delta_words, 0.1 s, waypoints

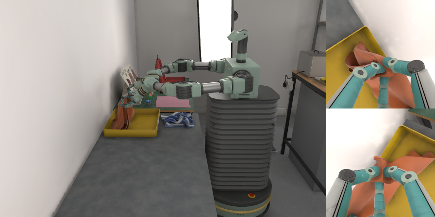R -260 650 1909, -77 64 4, 64 77 -3, 4, tips 0 -10 144, 5 5 145, -12 4 143. L -270 651 1710, -77 64 4, -64 -77 3, 14, tips 0 13 144, -7 -1 143, -24 -6 144. Base. Camera 1542, -1 37 93, 100 2 0

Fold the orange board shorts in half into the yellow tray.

R right 24 down 15 tipaway 0 open 6t500517489i475483479m520491485 L right 24 down 15 near 2 tipright 3 close 4t500483489i482517479m526507488 B500500500
